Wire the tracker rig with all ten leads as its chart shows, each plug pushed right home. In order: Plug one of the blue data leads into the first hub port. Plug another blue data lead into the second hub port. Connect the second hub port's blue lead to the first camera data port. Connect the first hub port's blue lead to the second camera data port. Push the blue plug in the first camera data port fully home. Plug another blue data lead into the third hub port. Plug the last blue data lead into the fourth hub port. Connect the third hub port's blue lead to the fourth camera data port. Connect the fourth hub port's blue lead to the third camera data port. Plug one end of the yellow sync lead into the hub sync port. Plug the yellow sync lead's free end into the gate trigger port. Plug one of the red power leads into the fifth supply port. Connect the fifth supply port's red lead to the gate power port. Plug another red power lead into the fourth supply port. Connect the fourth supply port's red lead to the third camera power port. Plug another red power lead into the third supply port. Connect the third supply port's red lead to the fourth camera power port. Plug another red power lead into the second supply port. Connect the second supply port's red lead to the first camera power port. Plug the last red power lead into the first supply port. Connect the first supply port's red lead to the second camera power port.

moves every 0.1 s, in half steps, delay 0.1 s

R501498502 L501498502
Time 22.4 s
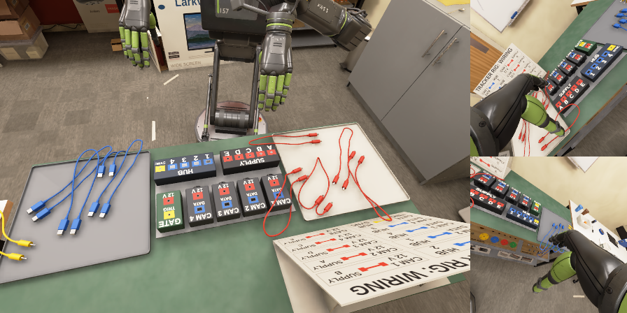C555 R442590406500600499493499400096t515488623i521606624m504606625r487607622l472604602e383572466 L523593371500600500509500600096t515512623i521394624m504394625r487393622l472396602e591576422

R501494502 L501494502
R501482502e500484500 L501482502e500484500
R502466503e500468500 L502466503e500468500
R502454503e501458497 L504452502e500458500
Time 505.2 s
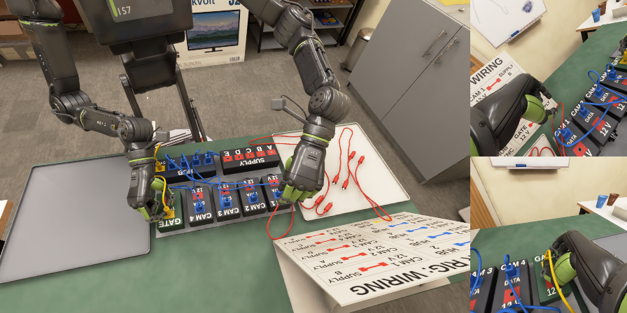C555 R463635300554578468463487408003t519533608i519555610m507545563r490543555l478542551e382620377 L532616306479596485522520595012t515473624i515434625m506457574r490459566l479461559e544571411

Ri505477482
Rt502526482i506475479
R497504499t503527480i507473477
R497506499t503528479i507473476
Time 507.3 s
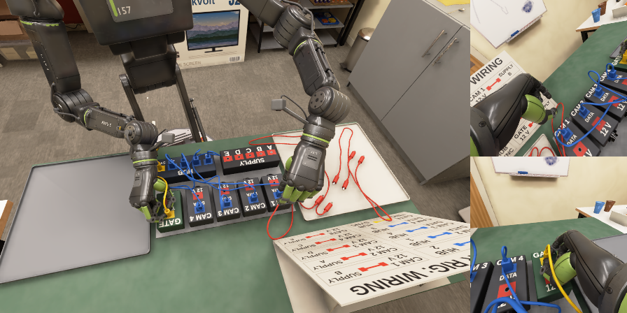C555 R463639301551577462464479409000t521536606i518557611m507545563r490543555l478542551e381621380 L532616306479596485522520596012t515473624i515434625m506457574r490459566l479461559e544571411

hold
hold
R497496499
R497500499t501518490i506478481m500499502r500499502l500499501
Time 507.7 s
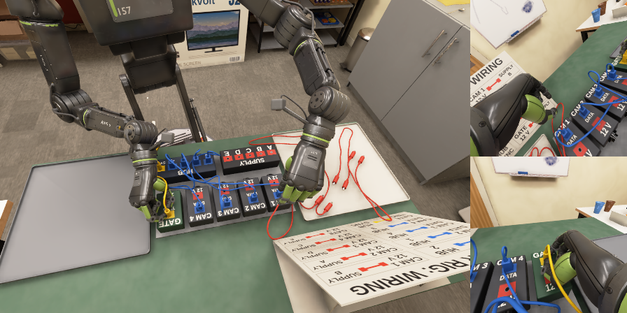C555 R463639301551577462464479409000t520536606i518557611m507545563r490543555l478542551e380621380 L532616306479596485522520595012t515473624i515434625m506457574r490459566l479461559e544571411

R492498503t499505497i502494492m500499506r500498506l501498506
R486494504t498494501i500507496m499499510r500499506l501498505
R477488505t497492501i499510497r500498508
R472478508t498490503i498512501l500500502
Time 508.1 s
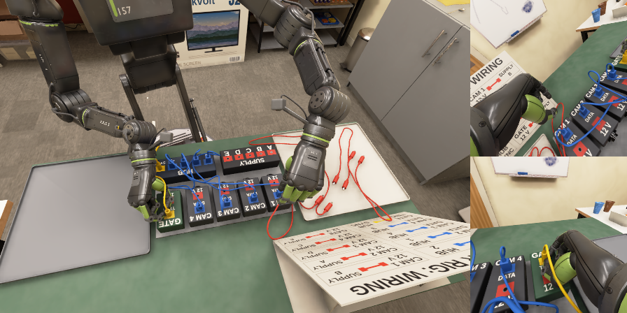C555 R462638301551577461464478409000t519537605i519555606m507544569r490542561l479540555e379621380 L532616306479596485522520595012t515473624i515434625m506457574r490459566l479461559e544571411

R470466509t499495500i499505501m500500502
R472454508l500500502
R475442506i500499500e482492486
R477438505i500499500l500500502e486490481
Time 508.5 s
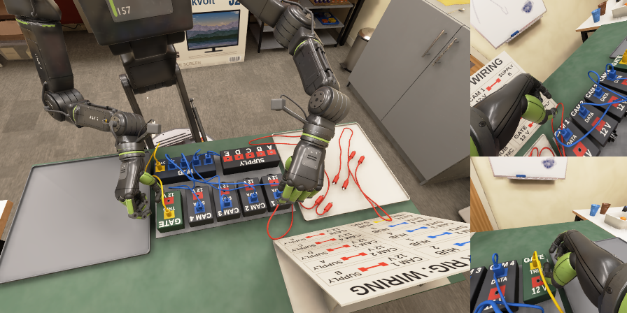C555 R455631302551577461464478409012t517528607i517566608m506544574r490540566l478539557e374620380 L532615306479596485522520595012t515473624i515434625m506457574r490459566l479461559e544571411

R483448503e492494484
R489466505e498496489
R495482503l501500501
hold
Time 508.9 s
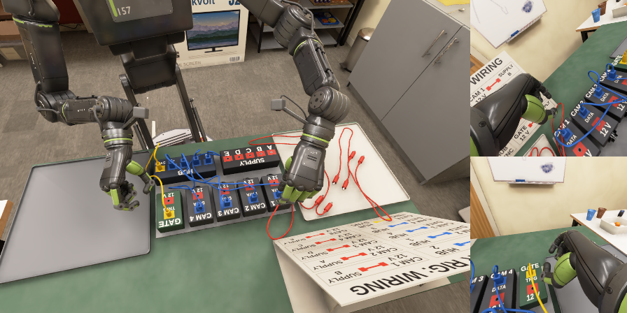C555 R452621303551577461464478409012t517528606i517566608m506544574r490540566l478539559e372619377 L532616306479596485522520595012t515473624i515434625m506457574r490459566l479461559e544571411

hold
hold
B499504497
B497514486
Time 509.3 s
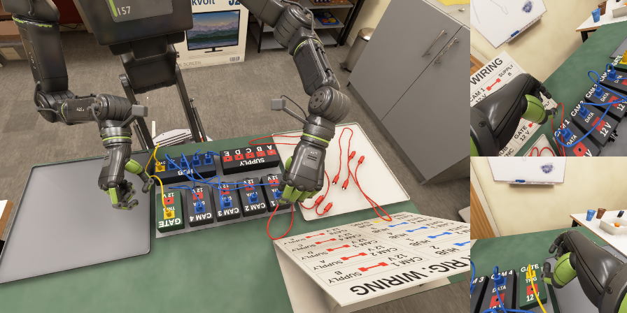C555 R452620303551577461464478409012t517528606i517566608m506544574r490540566l479539560e372619377 L532616306479597485522520595012t515473624i515434625m506457574r490459566l479461559e544571411

B495528472
B493541460
B492549453
B492553449
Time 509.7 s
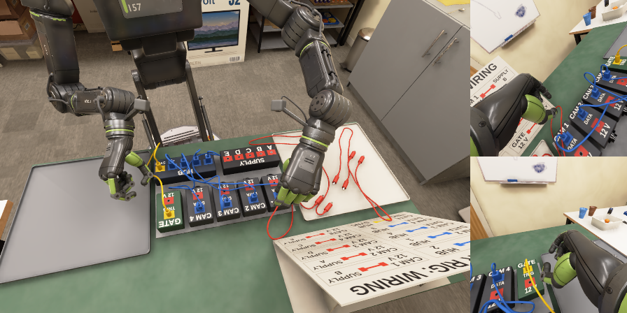C555 R450620310547577457455479413012t517528606i517566608m506544574r490540566l479539560e377619388 L530615305478597487531520593012t515473624i515434625m506457574r490459566l479461559e551571409

B492552450
B493546456
B494535466
B496521479
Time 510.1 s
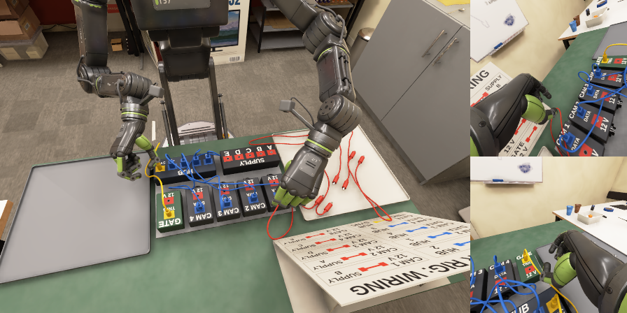C555 R450620320540577450444478420012t517528606i517566608m506544574r490540566l479539560e388619409 L529616304475596490544520588012t515473624i515434625m506457574r490459566l479461559e563571404

hold
hold
hold
hold
